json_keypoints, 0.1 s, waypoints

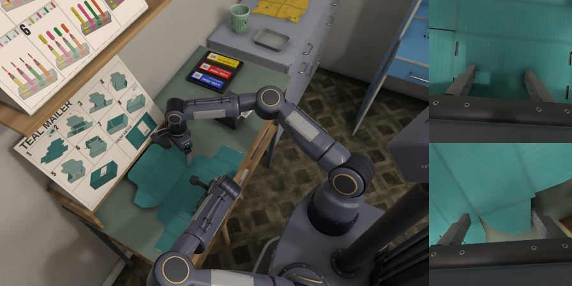R 641 -100 886, -2 12 -99, 92 -38 -6, 100. L 469 28 868, 45 -1 -89, -2 -100 0, 80. Base. Camera 167 392 1928, 30 -47 -83, -87 -49 -4
{"right": {"points": [643.5, -114.0, 1004.9, 586.0, -76.6, 889.6, 696.6, -122.6, 881.9]}, "left": {"points": [414.8, 28.9, 974.8, 468.2, -21.7, 867.7, 469.7, 77.9, 867.7]}, "base": [0.0, 0.0, 0.000]}

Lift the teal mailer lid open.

{"right": {"points": [639.1, -115.3, 1012.2, 577.2, -77.7, 900.0, 684.9, -121.6, 886.9]}, "left": {"points": [416.5, 28.9, 964.5, 468.6, -21.5, 856.6, 469.6, 78.5, 856.8]}, "base": [0.3, 0.4, -0.001]}
